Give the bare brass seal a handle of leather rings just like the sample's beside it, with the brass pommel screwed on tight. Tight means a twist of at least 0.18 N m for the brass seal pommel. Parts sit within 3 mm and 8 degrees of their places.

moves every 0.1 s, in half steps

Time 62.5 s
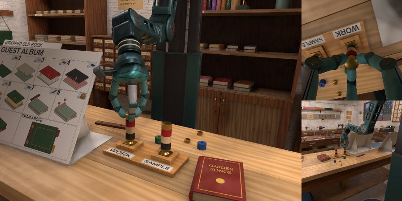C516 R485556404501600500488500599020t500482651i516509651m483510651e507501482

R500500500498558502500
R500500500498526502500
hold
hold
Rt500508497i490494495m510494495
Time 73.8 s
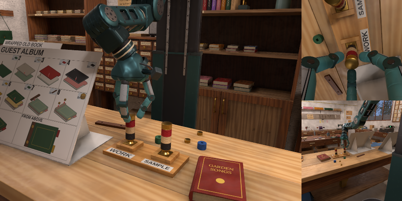C516 R485556403501600499404500471033t500475653i521512652m478513653e495484457

R500500500
hold
Rt500504500i498499500m503498500
Rt500506500i496498500m505497500
Rt500506500
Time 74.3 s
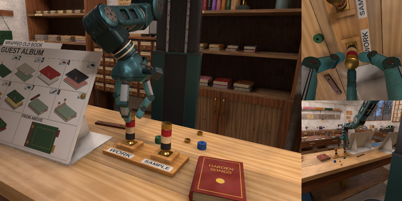C516 R485556404501600500404500471030t500477653i521512652m479512653e494483457

Rt500506500i496498500m505497500
Rt500501500i496498500m501499500
Rt500500499i498499500
Rt500506497i494497497m507496496
Rt500511495i490494494m513493493
R500500500500502500500t500511496m512493494
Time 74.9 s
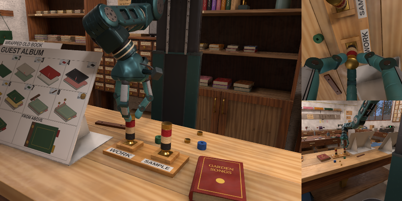C516 R485556404500600500404500471021t500482653i516509652m483510652e494483457

R500500500500516500500
R500500500500534500500
R500502500500564500500
R498502500500592502500i490494495
R500502502500606502500m512493494
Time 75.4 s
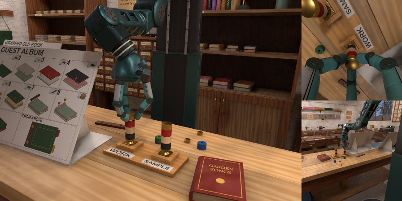C516 R485556403500600500401500516021t500482653i516509652m483510652e496490465

R500502502500608500500t500511495i488493494m513492493
R500502500498608500500t500512494i487492493m515491492
R500502500498608500500t500513494i486492493m515491492
R500502502500608500500m515491492
R500500502500604502500m515491492
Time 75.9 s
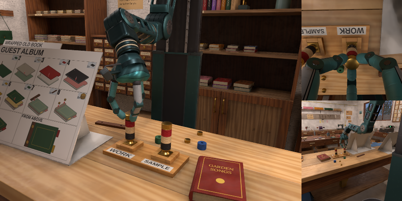C516 R485556404501600500462500592020t500483652i516509652m484510652e505499480

R502500500498592502500
R502500500498574500500
R502500500500542500500
Rt500511496i488493494m513492494
Rt500509496i490494495m511493495
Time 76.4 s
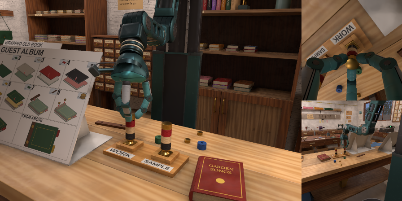C516 R485556403500600500515500599020t500483652i516509652m484510652e509501483

R500500500m511493495
Rt500507497i493496496m508495496
R500500500500498500500t500502499i497499499m503498499
R500500500500494500500t500499500i501500500m499500500
R500500500500482500500t500499500
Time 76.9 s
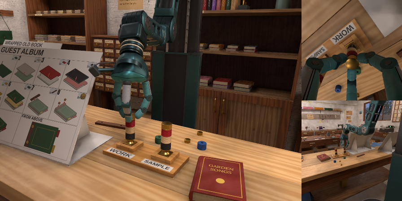C516 R485556403500600500513500599023t500481653i517510652m483510653e509501483

R500500500500464500500t500498500i501501500m498501500
R500500500500434500500t500498500i502501500m498501500
R500500500500408500500t500494500i505503500m496503500
R500500500500396500500m497502500
R498498498500394498500i502501500
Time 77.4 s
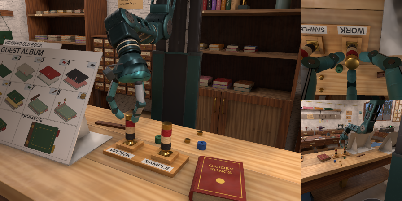C516 R486556404499600500449500586033t500476653i522512652m479512653e504499479

R498498498500394498500
R500500498500394498500
R500500498500394500500
R500498498500396500500
R500498500502410500500
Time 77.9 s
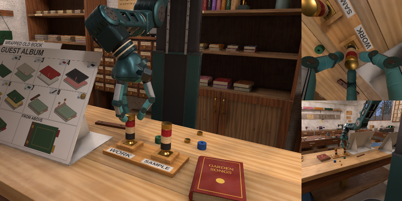C516 R485556403500600499400500496034t500474653i522513652m478513653e496489464

R500498500502428500500
R500500500502458500500
hold
hold
R500498500
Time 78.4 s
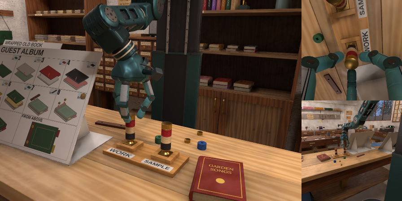C516 R485556404500600500404500471034t500474653i522513652m478513653e494483457

hold
hold
Rt500504499i498499500m503498499
Rt500506499i496498500m505497499
Rt500506500m505497500
Rt500504500i496498500m504498500
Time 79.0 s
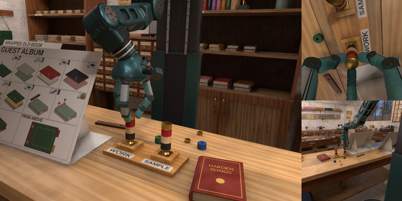C516 R485556404500600500404500471025t500480653i519511652m482510653e495483457

Ri496498500m499500500
Rt500499500i496498500
Rt500502499i499499499m502499499
Rt500506498i494497497m508495497
Rt500510496i491495495m512493495
Ri490494495
R500500500500502500500
R500500500500514500500m511493495
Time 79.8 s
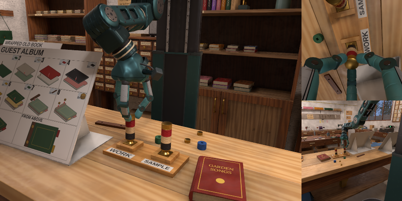C516 R485556404500600500404500471021t500481652i516509652m483510652e495483457

R500502500500534500500t500509496
R500502500498566500500i490494495m512493494
R498502500498592500500
R500502500500606500500t500510495i489493494m514492493
R500502500500608500500t500512495i488492493m515491492
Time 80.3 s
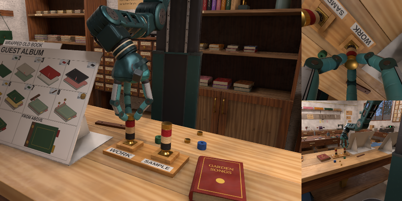C516 R485556403500600501407500536021t500482652i515509652m483510652e498492468

R500502500498608500500m515491492
R500502502498606502500i488492493m515490492
R502502502500606502500i488492493m516490492
R502502500500604500500
R502502500498592500500
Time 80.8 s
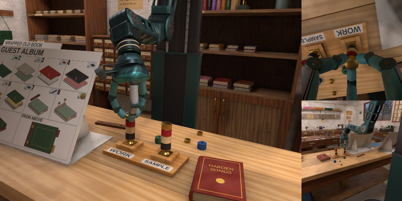C516 R485556404500600501471499596020t500482652i515509651m483510652e506500481

R502502500498572502500
R502500500500542502500
R500502500500514502500
R500502500
hold
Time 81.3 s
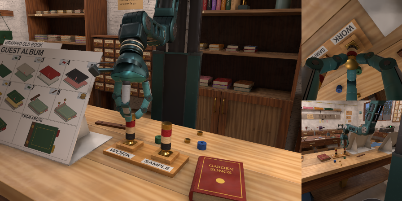C516 R485556403500600499514501599020t500482652i515509651m483510652e509501484

Rt500508496i491494495m512492494
R500502500500498500500t500503499i497498499m504497499
R500502500500494500500t500499500i501500500m499500500
R500500500500482500500t500499500m499501500
R502500500502464500500t500498500i501501500m499501500
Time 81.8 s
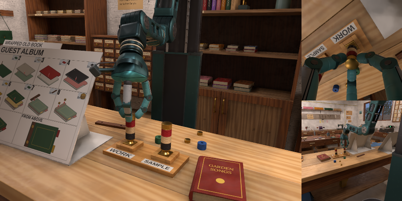C516 R485556404500600500504500600024t500480653i517510652m481511653e509501484

R500500500502434500500t500498500i502501500m498501500
R500500500500408500500t500496500i503502500m497502500
R500500498500398498500
R498498498500394498500t500497500
R498498498500394498500i502501500
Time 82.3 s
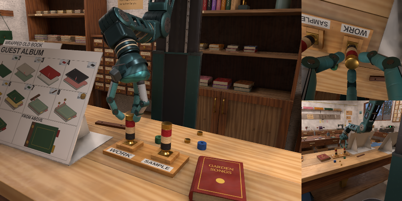C516 R485556404500600500426500567032t500476653i520512652m478512653e502497476

R500500498500394498500
R498500498500394500500
R500498500500398500500
R502498500502410500500
R500498500502428498500
